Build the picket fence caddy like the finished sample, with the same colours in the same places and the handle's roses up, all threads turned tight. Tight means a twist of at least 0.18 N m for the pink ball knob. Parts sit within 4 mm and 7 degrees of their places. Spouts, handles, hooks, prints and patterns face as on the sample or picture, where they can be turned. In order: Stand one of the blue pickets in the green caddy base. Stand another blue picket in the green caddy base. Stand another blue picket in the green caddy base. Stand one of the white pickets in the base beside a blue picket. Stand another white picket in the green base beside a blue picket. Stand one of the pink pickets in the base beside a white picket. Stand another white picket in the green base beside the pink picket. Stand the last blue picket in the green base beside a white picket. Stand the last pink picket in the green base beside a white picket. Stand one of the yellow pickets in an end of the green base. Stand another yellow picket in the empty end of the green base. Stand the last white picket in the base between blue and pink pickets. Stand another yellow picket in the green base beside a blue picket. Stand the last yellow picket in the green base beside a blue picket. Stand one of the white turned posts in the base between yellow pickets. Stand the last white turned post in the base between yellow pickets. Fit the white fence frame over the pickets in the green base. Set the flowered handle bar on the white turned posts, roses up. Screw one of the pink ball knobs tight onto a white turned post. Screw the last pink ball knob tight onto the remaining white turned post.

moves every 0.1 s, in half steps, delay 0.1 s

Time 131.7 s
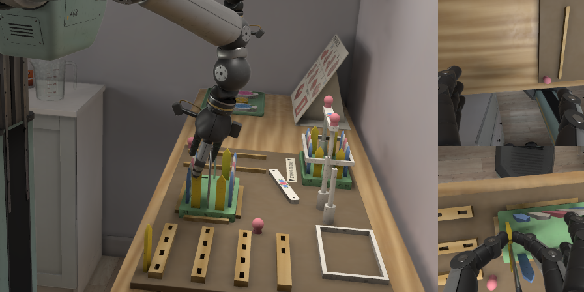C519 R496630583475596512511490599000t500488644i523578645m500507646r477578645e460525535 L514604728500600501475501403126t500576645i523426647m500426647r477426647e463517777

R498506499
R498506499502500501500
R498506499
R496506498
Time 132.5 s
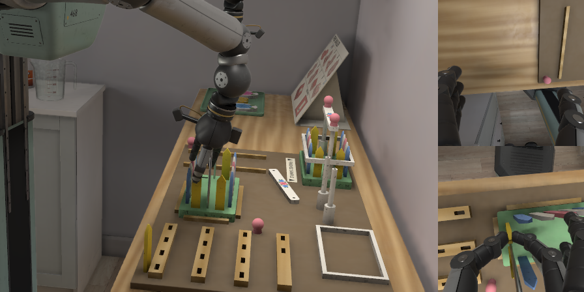C519 R496633583474596513511490599000t500488644i523578645m500507646r477578645e461527536 L514604728500600501475501403126t500576645i523426647m500426647r477426647e463517777

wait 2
R496500498t500509496m500487494
Rt500502499m500497499
Rt500499500m500501500
hold
R496498498t500499500
R496496498t500499500m500500499
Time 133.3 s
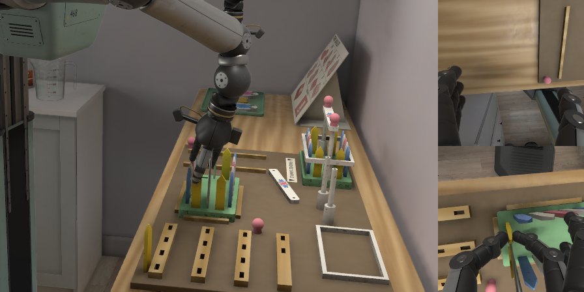C519 R496633583474596513511490599004t500487644i523578645m500509647r477578645e461527536 L514604728500600501475501403126t500576645i523426647m500426647r477426647e463517777

R498484499t500496500m500503500
R498468499t500491500i500510495m500510500r500510495
R496458498t500490500i500516491m500511500r500514492
R493458492500496500500t500493500i500516490r500514492
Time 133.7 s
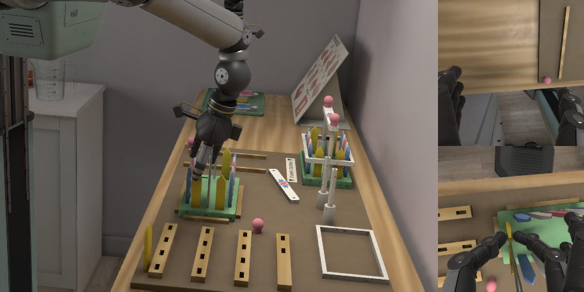C519 R496630583474596513511490599010t500484644i523580644m500512646r477579644e460525535 L514604728500600501475501403126t500576645i523426647m500426647r477426647e463517777

R489472474499484497500t500498500i500513491m500504500r500513491
R484488459500474496500i500511492r500511492
R479498447498468495500r500509493
R479500443499466493500i500504496r500506495e478480481
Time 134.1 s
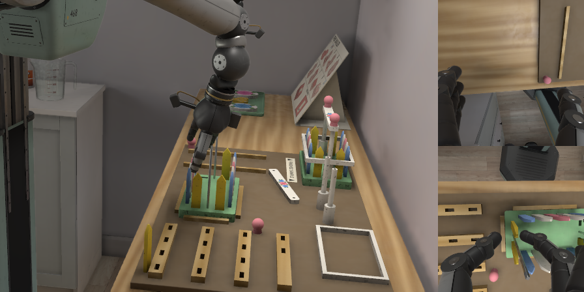C519 R494624578475596510500490599024t500478644i523598633m500520646r477596634e457521532 L514604728500600501475501403126t500576645i523426647m500426647r477426647e463517777

R477500442501464494500
R479498443501464494500i500501499
R479498443501464494500i500504496
R479498443502464492500i500504496
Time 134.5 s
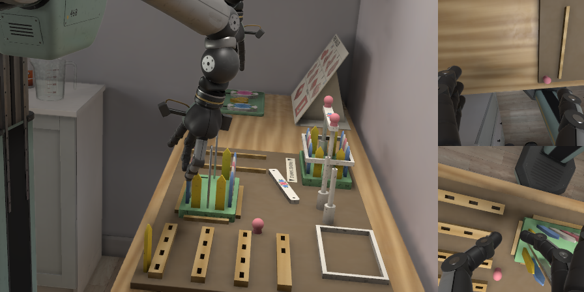C519 R490624566478597504474490596024t500478644i523599632m500520646r477602629e451517527 L514604728500600501475501403126t500576645i523426647m500426647r477426647e463517777

R477498442504464493500i500504496
R477498442503464495500
R476500444503464495500
R478500445503464495500e461506472
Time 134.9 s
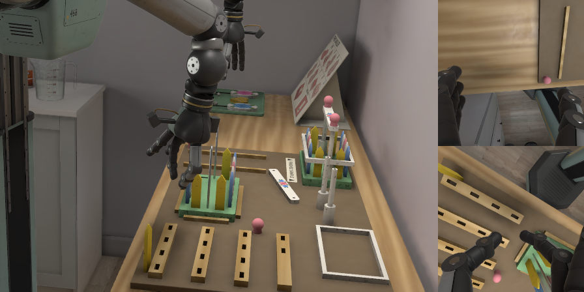C519 R486624553482598501448489585024t500478644i523600632m500520646r477602629e443515521 L514604728500600501475501403126t500576645i523426647m500426647r477426647e463517777

R479498443503464495500e457512470
R478498440505464496500e459504475
R477498442505464496500e458500477
R478500445505464496500e459514475
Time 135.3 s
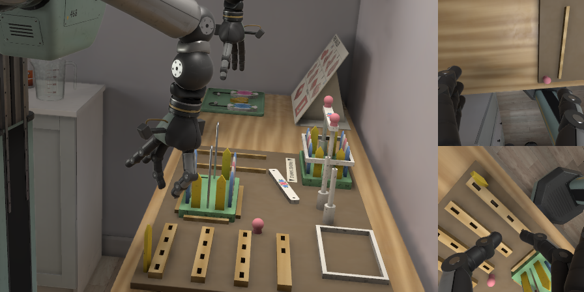C519 R482624541486599500427489567024t500478644i523600632m500520646r477602629e433516514 L514604727500600501475501403126t500576645i523426647m500426647r477426647e463518777

R478498445505464496500e454518475
R479500443506464497500e459514480
R477500442506464497500
R479504447505466498500
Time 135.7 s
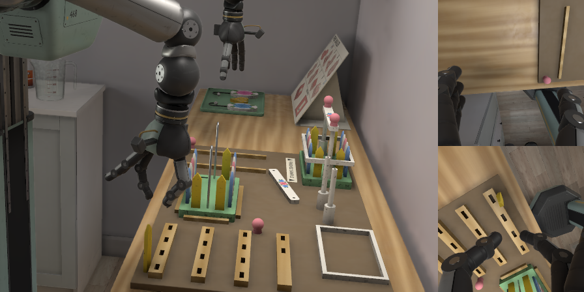C519 R478624529489599501411489545024t500478644i523600632m500520646r477602629e423519509 L514604727500600501475501403126t500576645i523426647m500426647r477426647e463518777

R484516459504474497500
R489522474503484499500e490524492
R495516488e500524496
R496506498500498500500e503510499
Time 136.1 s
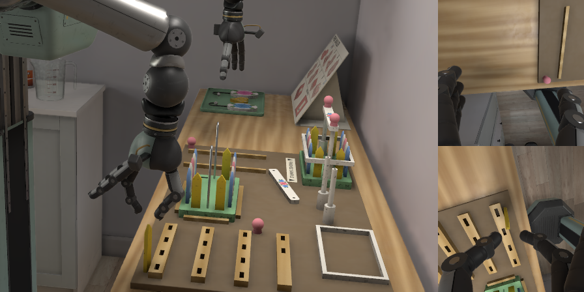C519 R475627520490599503404490527024t500478644i523600632m500520646r477602629e417522506 L514604727500600501475501403126t500576645i523426647m500426647r477426647e463517776

hold
hold
hold
hold
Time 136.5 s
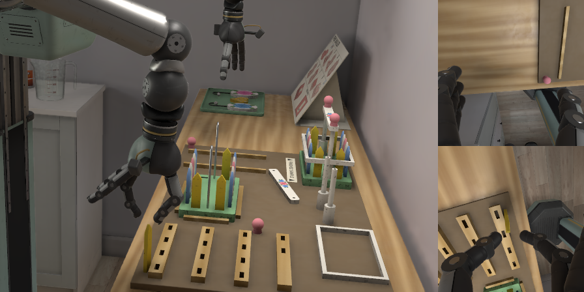C519 R475628519490599503404489526024t500478644i523600632m500520646r477602629e417523506 L514604727500600501475501403126t500576645i523426647m500426647r477426647e463517777

hold
R499498502
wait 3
R498510499t500502500i500503497m500497500
R497522496500498500500t500504500m500496500
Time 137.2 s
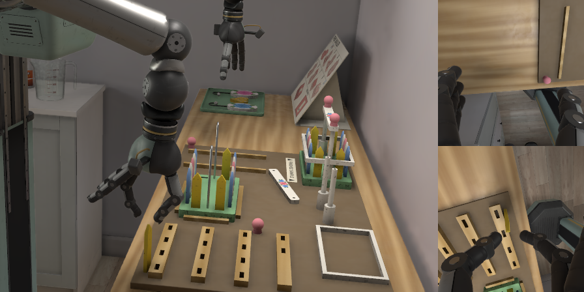C519 R475628519490599503404490526024t500478644i523600632m500520646r477602629e417523506 L514604727500600501475501403126t500576645i523426647m500426647r477426647e463517776

R497526496
R499526497t500504500i500503497m500496500
R498518499t500504500m500496500e505518498
R496510500m500496500e501520498
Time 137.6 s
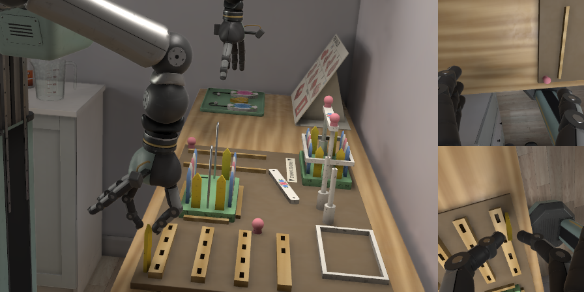C519 R475634519490599503404489525015t500482644i523599632m500515646r477602629e419525506 L514604727500600501475501403126t500576645i523426647m500426647r477426647e463517776

R497504501t500504500m500496500
Rm500496500
R499498502t500504500m500496500
Rm500496500
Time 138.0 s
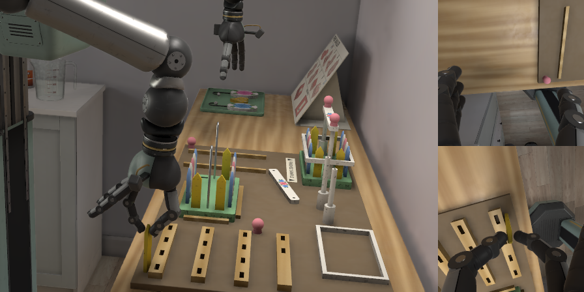C519 R475635519490599503404489525007t500486644i523599632m500511646r477602629e419528506 L514604727500600501475501403126t500576645i523426647m500426647r477426647e463517777

Rt500504500m500496500
Rt500501500m500497499
Rt500506497i500501499m500489494r500497503
R498498499t500511495i500498502m500481490r500495504
R498484499t500513493i500495504m500480489r500494505
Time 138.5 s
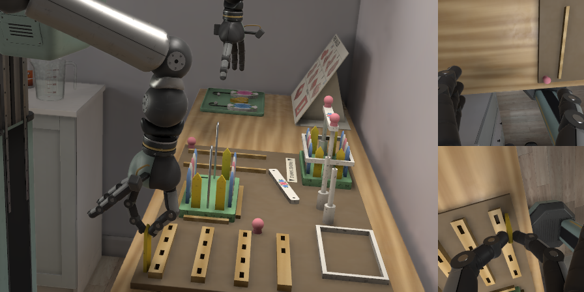C519 R475635519490599503404489525003t500488645i523599633m500508646r477602629e419528506 L514604727500600501475501403126t500576645i523426647m500426647r477426647e463517777

R497464501t500513494i500494504m500480490r500494505
R498434504i500494504r500494505
R498410508500502500500i500494504r500493505e487460502
R503400527500510500500i500493504r500493504e494454506
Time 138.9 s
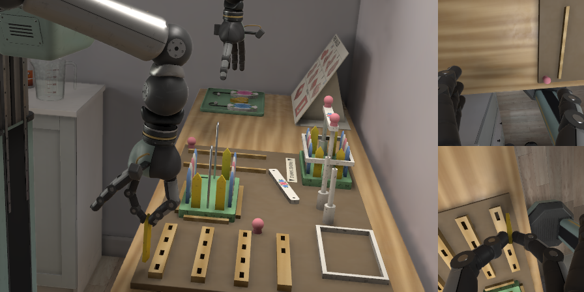C519 R475627519490599503404490525001t500489644i523592638m500507645r477595635e416525505 L514604727500600501475501403126t500576645i523426647m500426647r477426647e463517777

R510408551500518500500i500493504r500493504e508456511
R517428573500526500500i500494503r500493504e524462515
R520450589500532500500i500494503r500493504e536458522
R521474598502536501500i500495503m500481490r500493504e547464526
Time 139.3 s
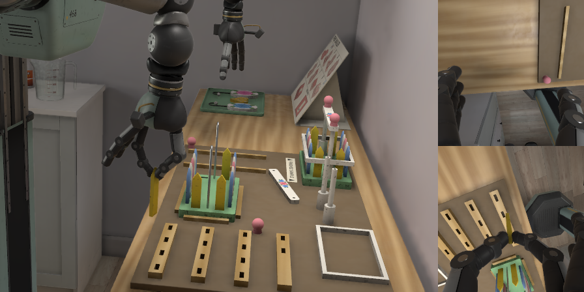C519 R477608529491600504408490537001t500489644i523584642m500507646r477587640e416516507 L514604727500600501475501403126t500576645i523426647m500426647r477426647e463517776

R521492603502536501500i500495502r500493503e554478527
R521498603502538501500
R520500600500538500500
R521500603500538500500
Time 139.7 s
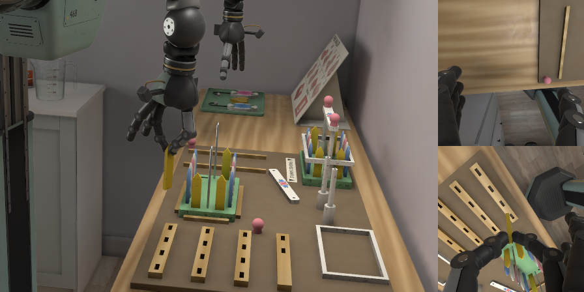C519 R482605550491599506421489560001t500489644i523578645m500507645r477578645e427511512 L514604728500600501475501403126t500576645i523426647m500426647r477426647e463517776

R521500603501538498500e560494536
R523498604503538499500
R521498603503538499500
R519500602500538500500
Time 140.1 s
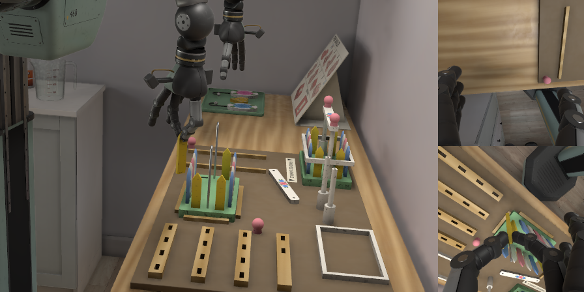C519 R487605573493599508441490580001t500489644i523578645m500507645r477577645e440510520 L514604727500600501475501403126t500576645i523426647m500426647r477426647e463517776

R520500600500538500500
R522498601503538499500e559500558
R522498601503538499500
R520498600501538498500
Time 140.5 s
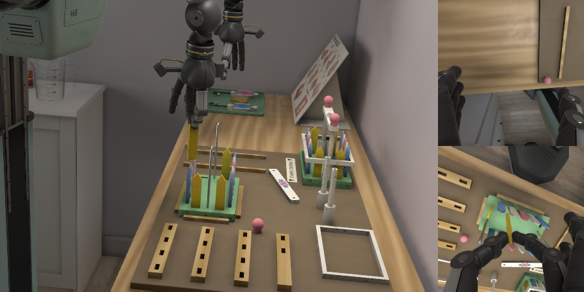C519 R492605595496599509466490593001t500489644i523578645m500507645r477577645e453510532 L514604728500600501475501403126t500576645i523426647m500426647r477426647e463517777

R519498602500538500500
R519498602500538500500
R519504595501536498500e545510575
R513528571503526499500e534520558
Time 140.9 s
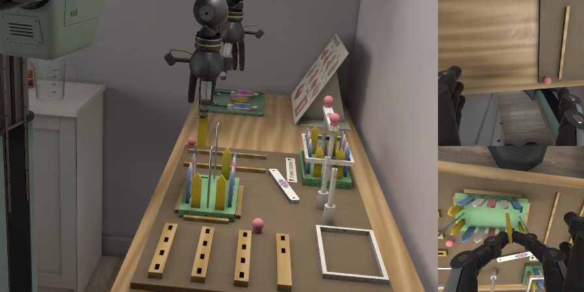C519 R497605618498600510493490599001t500489644i523578645m500507645r477577645e466512548 L514604728500600501475501403126t500576645i523426647m500426647r477426647e463517777

R507554545503516499500
R502578517501508498500
R499590502
R497574496
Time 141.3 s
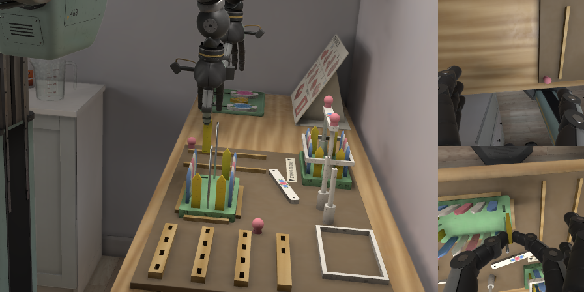C519 R499616629500599511507490599001t500489644i523578645m500507645r477577645e472519558 L514604728500600501475501403126t500576645i523426647m500426647r477426647e463517776

R498544499
R498518499
R496504500
R496498498
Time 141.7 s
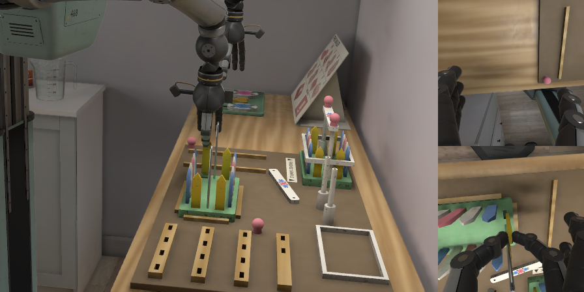C519 R499627629500599511508489599001t500489644i523578645m500507645r477577645e474527559 L514604728500600501475501403126t500576645i523426647m500426647r477426647e463517777

hold
hold
hold
R496498498
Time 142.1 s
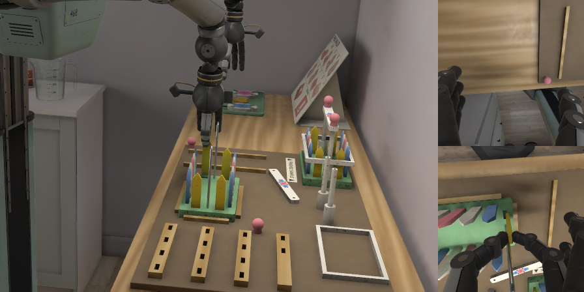C519 R499628629500599511507489599001t500489644i523578645m500507645r477577645e474527558 L514604728500600501475501403126t500576645i523426647m500426647r477426647e463517776

R497498496
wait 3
R495500497
R492502493
R492504493
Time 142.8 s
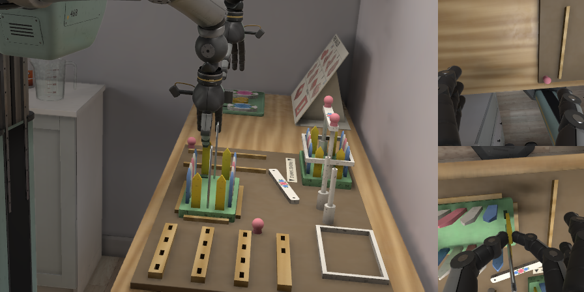C519 R499628629500599511507489599001t500489644i523578645m500507645r477577645e473527558 L514604728500600501475501403126t500576645i523426647m500426647r477426647e463517776

R494506494
R496508495
R496508498
R498508499
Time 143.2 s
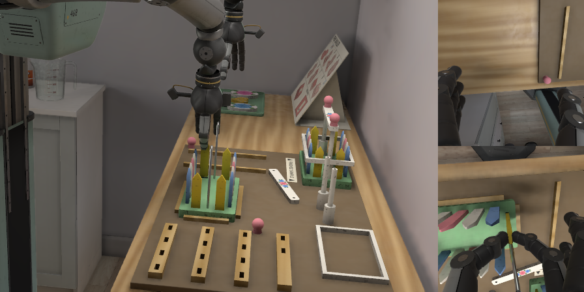C519 R498629628500599511507489599001t500489644i523578645m500507645r477577645e473528557 L514604728500600501475501403126t500576645i523426647m500426647r477426647e463517776

R497508501497500501500
R497506501
R499506502497500501500
R499506502
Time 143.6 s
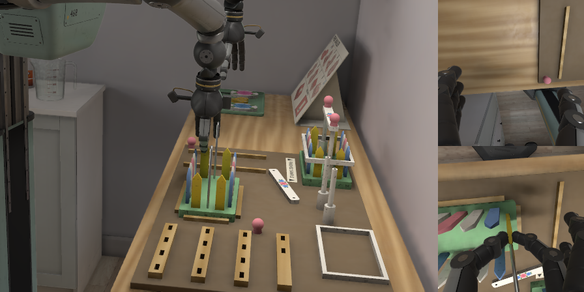C519 R498631628500600510508490599001t500489644i523578645m500507645r477577645e474529559 L514604728500600501475501403126t500576645i523426647m500426647r477426647e463517776

R497504501
R496504498e502496505
R496504498e502498505
R498504499
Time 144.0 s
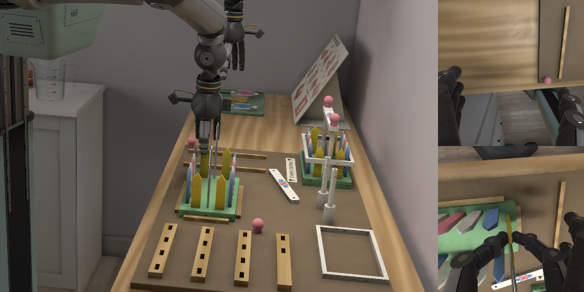C519 R498633628499600509508491599001t500489644i523578645m500507645r477577645e474529560 L514604728500600501475501403126t500576645i523426647m500426647r477426647e463517776

hold
hold
Rm500483492
R496502498498500499500t500506497m500491496
Rt500499500m500499500
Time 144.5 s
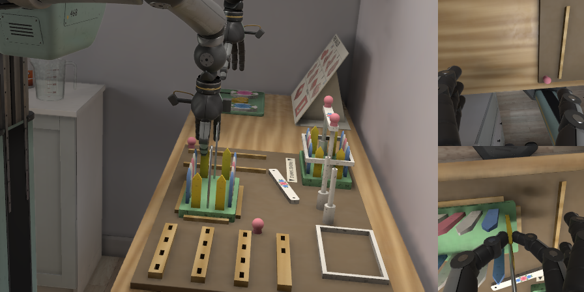C519 R499633629499600509508491599001t500489644i523578645m500507646r477577645e474529560 L514604728500600501475501403126t500576645i523426647m500426647r477426647e463517776

Rm500501500
Rt500499500
Rt500499500m500501500
R496498498t500498500i500502499m500501500r500502499
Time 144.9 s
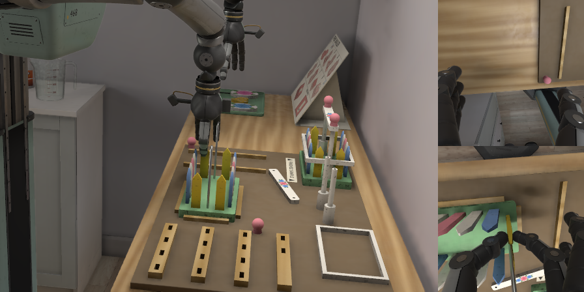C519 R498633628500600508508492599005t500487644i523578645m500510646r477577645e475529561 L514604728500600501475501403126t500576645i523426647m500426647r477426647e463517776

R496490498t500494500i500505498m500506500r500505498
R498476499t500490501i500514492m500511500r500512494
R498452499t500492500i500516490m500509500r500514492
R496430498t500496500i500516490r500513492
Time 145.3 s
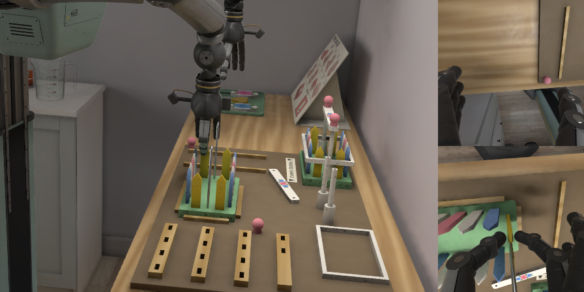C519 R498631628500600508508492599014t500482644i523583642m500514646r477583643e474528560 L514604728500600501475501403126t500576645i523426647m500426647r477426647e463517776

R498418499t500499500i500512491r500512492
R498422499r500509493e489450499
R496444500i500503497r500507494
R496466500i500504496
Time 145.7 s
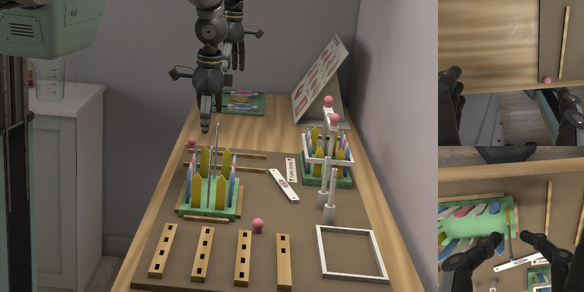C519 R499616628500600508508492599024t500478645i523599633m500520646r477598633e472518559 L514604728500600501475501403126t500576645i523426647m500426647r477426647e463517776

Ri500504496r500503498
R499496497r500502499
hold
Ri500507494
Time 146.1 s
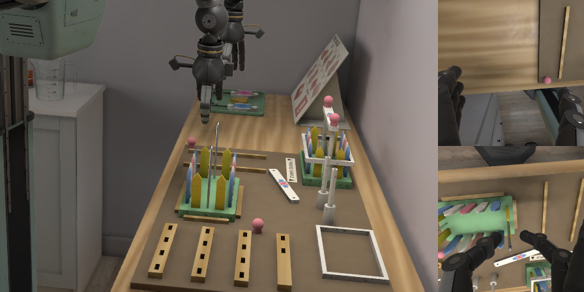C519 R498611628500600508507492599024t500478645i523598633m500520646r477603629e471516558 L514604728500600501475501403126t500576645i523426647m500426647r477426647e463517776

B500500501
Ri500504496 B500497508
B500491520
B500485535
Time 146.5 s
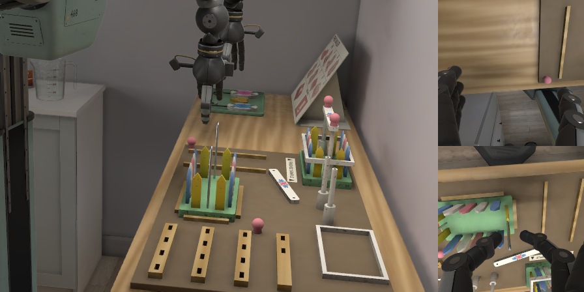C519 R499611629500600508507492599024t500478645i523603629m500520646r477603629e472516559 L514604728500600501476501403126t500576645i523426647m500426647r477426647e462517777

B500480548
B501475558
B501471567
B501470572
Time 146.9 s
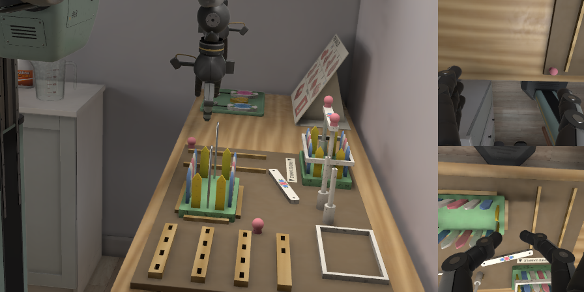C519 R499611636499600508493492599024t500478645i523602629m500520646r477603629e482516562 L500604736500600501489501401126t500576645i523426647m500426647r477426647e443517777

B502470572
B502470570
B501472566
B501475560
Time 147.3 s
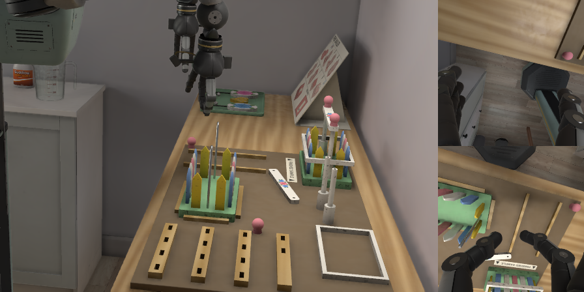C519 R497611646497600507472492596024t500478645i523602629m500520646r477603629e496516571 L477604745500600500511500401126t500576645i523426647m500426647r477426647e412517773

R496498498 B501479549
B500485536
B500491522
hold
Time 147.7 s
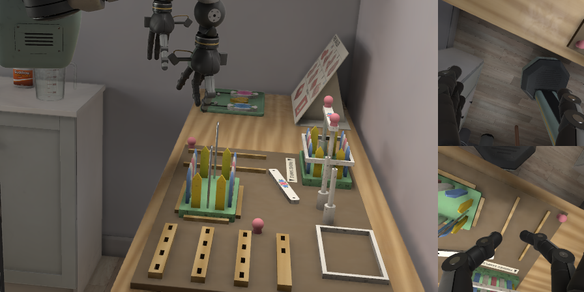C519 R495611653496600507458492590024t500478645i523602629m500520646r477603629e505516579 L460604748500600501526501403126t500576645i523426647m500426647r477426647e391517765

hold
hold
hold
hold
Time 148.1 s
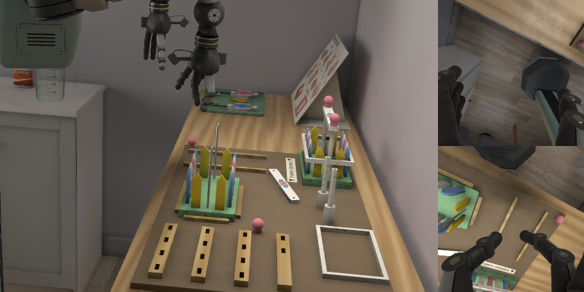C519 R494612654496600507457492590024t500478645i523602629m500520646r477603629e506516580 L459605748500600500527500404126t500576645i523426647m500426647r477426647e390517765

R510498485500502500500t500498500m500502500
R527498472500504500500t500497500m500503500
R550498450500508500500
R570500431500510500500
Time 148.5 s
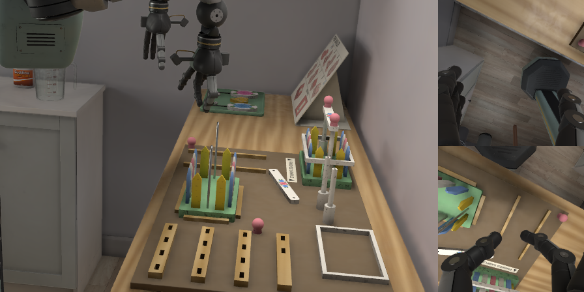C519 R497611652496600507458492590026t500477645i523602629m500521646r477603629e506516577 L458604748500600501527501404126t500576645i523426647m500426647r477426647e390517765

R580500421500512500500
R581498419501512498500e498498433
R577498422501512498500e496498441
R576498423500512500500e495500447
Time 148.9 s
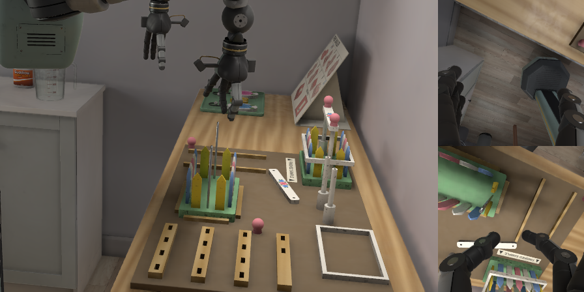C519 R514612636497600507466492594030t500476645i523602629m500523646r477603629e507516562 L459604748500600501527501404126t500576645i523426647m500426647r477426647e390517765

R579498423500512500500e494500453
R581498424500512500500
R582498422500512500500
R580500421499512497500
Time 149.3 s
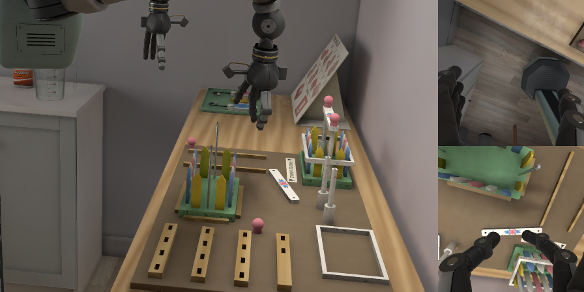C519 R531611621497600508474492596030t500476645i523602629m500523646r477603629e506516551 L458604748500600500527500404126t500576645i523426647m500426647r477426647e390518765

R577498422499512497500
R576498423500512500500
R578498424500512500500
R579500423499512497500e503504506
